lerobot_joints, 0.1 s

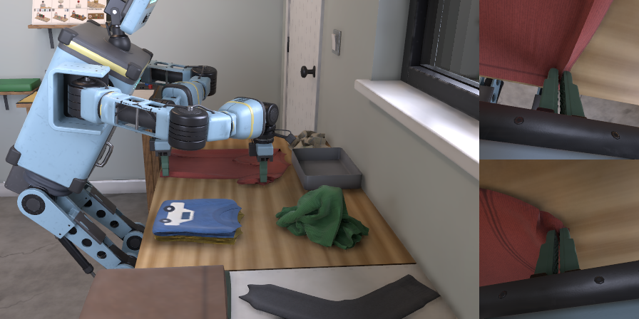R joints 112 36 -90 87 -97 86 -128, 574 -206 23, 1 -1 -100, -1 -100 1, 5. L joints 114 -10 -99 110 -99 84 -59, 262 -117 16, 0 -2 -100, 0 -100 2, 5. Torso joints 365. Base. Camera 414 -1544 602, 6 93 -36, 100 -6 0
{"right_j1.pos": 112.4, "right_j2.pos": 35.9, "right_j3.pos": -89.5, "right_j4.pos": 86.7, "right_j5.pos": -96.8, "right_j6.pos": 85.8, "right_j7.pos": -128.4, "right_grip.pos": 4, "left_j1.pos": 114.2, "left_j2.pos": -10.2, "left_j3.pos": -99.1, "left_j4.pos": 109.7, "left_j5.pos": -98.8, "left_j6.pos": 83.8, "left_j7.pos": -59.2, "left_grip.pos": 5, "t1.pos": 365.2, "forward.pos": 0.0, "left.pos": 0.0, "turn_left.pos": 0.0}

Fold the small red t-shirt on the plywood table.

{"right_j1.pos": 114.2, "right_j2.pos": 34.9, "right_j3.pos": -89.4, "right_j4.pos": 87.7, "right_j5.pos": -97.1, "right_j6.pos": 88.0, "right_j7.pos": -126.4, "right_grip.pos": 6, "left_j1.pos": 114.3, "left_j2.pos": -8.0, "left_j3.pos": -98.2, "left_j4.pos": 112.5, "left_j5.pos": -99.9, "left_j6.pos": 82.4, "left_j7.pos": -58.7, "left_grip.pos": 6, "t1.pos": 365.3, "forward.pos": -0.1, "left.pos": 0.0, "turn_left.pos": 0.0}
